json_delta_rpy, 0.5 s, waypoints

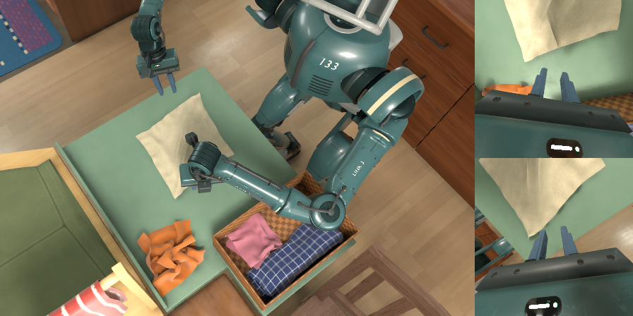R 408 -250 71, 0 32 -95, 88 -45 -15, 27. L 501 52 69, 0 -11 -99, -88 47 -5, 27. Base. Camera 734 437 1212, -28 -31 -91, -79 61 4

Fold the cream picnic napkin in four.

{"right": {"position": {"x": 32.2, "y": -7.8, "z": -0.7}, "rotation": {"roll": 2.6, "pitch": -8.7, "yaw": 21.5}, "grip": 0.35}, "left": {"position": {"x": -37.2, "y": 13.4, "z": 0.3}, "rotation": {"roll": -0.8, "pitch": 3.1, "yaw": 23.7}, "grip": 0.35}}
